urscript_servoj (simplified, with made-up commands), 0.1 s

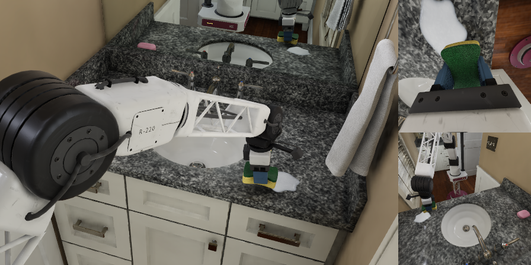R joints 24 30 15 76 -11 55 68, 940 -438 964, 1 -17 -99, -100 -7 0, 48. Camera 106 -446 1730, 77 19 -62, 28 -96 5
servoj([0.4160, 0.5206, 0.2565, 1.3238, -0.1848, 0.9656, 1.1896])
rq_move(125)

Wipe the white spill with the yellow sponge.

servoj([0.4342, 0.5404, 0.2550, 1.3031, -0.1877, 0.9749, 1.2331])
rq_move(134)
